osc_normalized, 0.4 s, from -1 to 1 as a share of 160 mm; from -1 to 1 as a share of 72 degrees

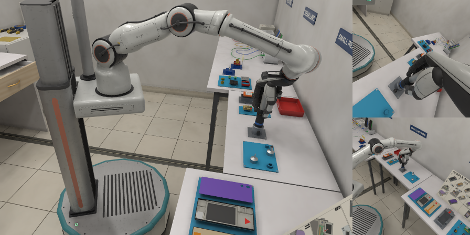R 648 -281 114, 0 -1 -100, 5 100 -1, 31, tips 21 39 176, 34 92 178, 9 92 178, -14 57 94, -30 55 85. Camera 97 -1083 621, 20 83 -52, 98 -21 3

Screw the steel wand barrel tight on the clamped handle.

[0.000, 0.000, 0.000, 0.000, 0.001, -0.014, 0.83, 0.012, 0.127, -0.038, -0.010, -0.067, -0.016, -0.006, -0.064, -0.023, 0.001, -0.004, -0.039, 0.005, 0.010, -0.041]
